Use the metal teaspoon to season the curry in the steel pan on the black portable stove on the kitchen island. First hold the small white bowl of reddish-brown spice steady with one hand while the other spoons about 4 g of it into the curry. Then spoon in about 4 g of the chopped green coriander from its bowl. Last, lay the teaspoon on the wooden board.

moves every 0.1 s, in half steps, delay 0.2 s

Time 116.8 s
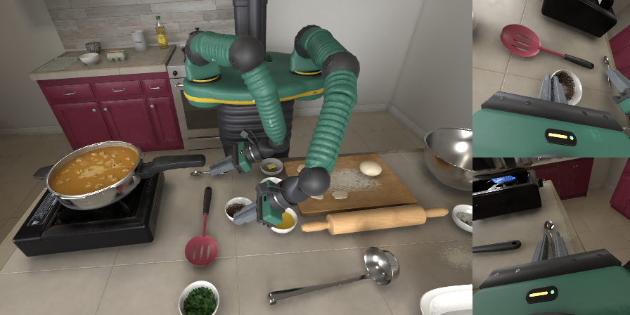C537 R468654431410543500496491600016e504550427 L493651372431570518505479598004e565561421

hold
hold
hold
hold
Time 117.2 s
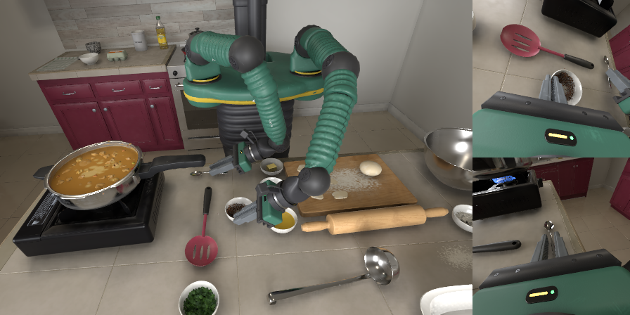C537 R468654431410543500496491600016e504550427 L493651372431570518505479598004e565561421

hold
hold
hold
hold
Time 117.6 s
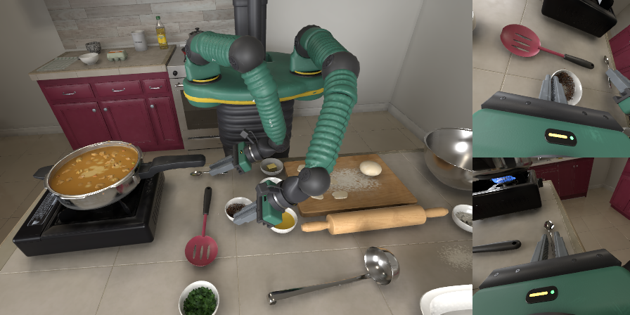C537 R468654431410543500496491600016e504550427 L493651372431570518505479598004e565561421

hold
hold
hold
hold
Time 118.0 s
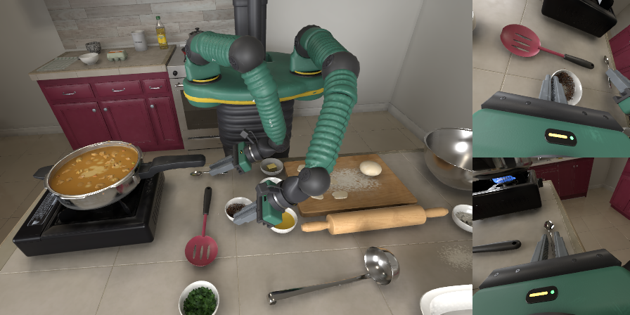C537 R468654432410543500496491600016e504550427 L493651372431570518505479598004e565561421

hold
hold
hold
hold
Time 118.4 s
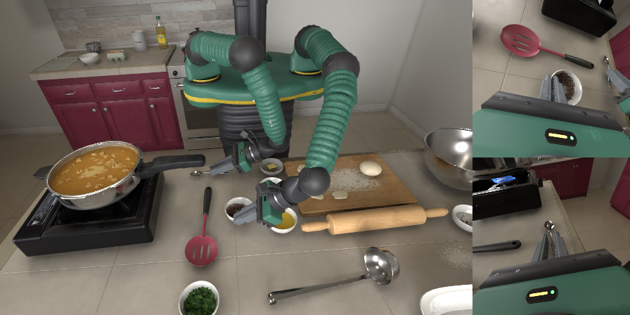C537 R468654431410543500496491600016e504550427 L493651372431570518505479598004e565561421

hold
hold
R501502501493496493500
R503508503488494487500e494482500
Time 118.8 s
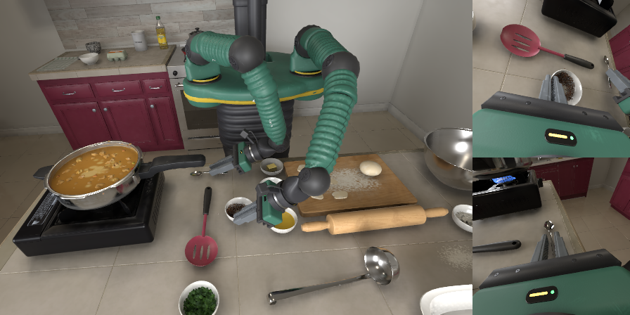C537 R468654432410543500496491600016e504550427 L493651372431570518505479598004e565561421

R503506503488494487500e494484500
R501504501491496490500
R501502501
hold
